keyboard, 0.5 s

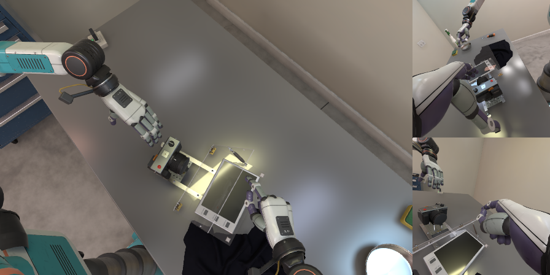R 55 681 86, -44 82 37, 13 -35 93, 0, tips 33 78 94, 29 110 115, 5 29 74, -8 26 69, -19 29 65. L -252 657 276, -12 97 -22, -87 1 49, 93, tips 15 20 117, 21 -113 113, 4 -115 117, -13 -115 113, -29 -111 92. Camera 886, -7 93 36, 100 8 0

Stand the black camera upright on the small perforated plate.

L> a48 r30 w23
